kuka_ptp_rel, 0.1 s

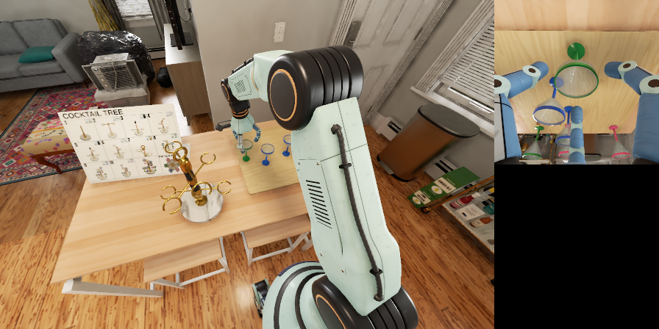R joints -8 34 82 -9 59 42, 564 48 1013, 1 -12 -99, 87 -49 7, 76, tips 0 -46 147, 40 23 147, -40 23 147. Torso joints 304. Base. Head -16 52. Camera 42 189 1550, 59 -17 -79, -27 -96 0

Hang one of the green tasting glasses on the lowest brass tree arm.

PTP_REL {A1 0.07, A2 0.25, A3 0.20, A4 -0.04, A5 -0.45, A6 0.01}
GRIP(75.8)
